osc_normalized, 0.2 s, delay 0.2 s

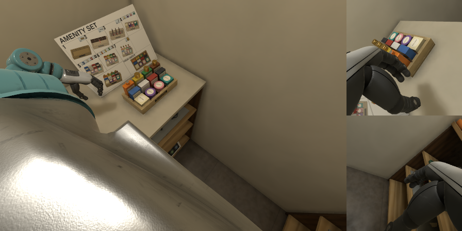R 138 -321 735, 0 0 -100, 88 -48 0, 96, tips 15 -12 123, 21 106 124, 4 106 125. L 177 568 982, 1 -1 -100, -94 34 -1, 42, tips 15 -18 124, 24 -75 125, 6 -76 125. Base. Head 40 58. Camera 85 44 1472, 40 34 -85, 65 -76 0

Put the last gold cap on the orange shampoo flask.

[0.000, 0.000, 0.000, 0.000, 0.000, 0.000, -1.00, 0.000, 0.000, 0.000, 0.000, 0.000, 0.000, 0.000, 0.000, 0.000, -0.185, 0.031, -0.020, 0.004, 0.016, 0.230, 0.12, 0.000, 0.000, 0.000, 0.000, 0.000, 0.000, 0.000, 0.000, 0.000, 0.000, 0.000, 0.000, 0.000, 0.000]
